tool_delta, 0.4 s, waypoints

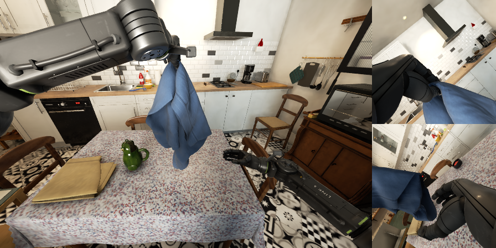R 186 378 395, -98 -10 -19, -21 20 96, 57, tips 12 4 104, 18 74 105, 3 74 105, -10 74 102, -23 77 91. L -30 24 444, 11 71 70, -11 70 -70, 0, tips 13 -33 104, 18 -43 106, 3 -40 106, -10 -38 103, -23 -40 92. Base. Head -3 29. Camera 563, 0 48 88, 100 0 0

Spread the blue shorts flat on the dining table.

R499513533502534512500t500500500i500500500m500501500r500500500l500500500 L500492492502500500500t506462475i497524487m502513492r500500500l500499500 B500500500 E500501
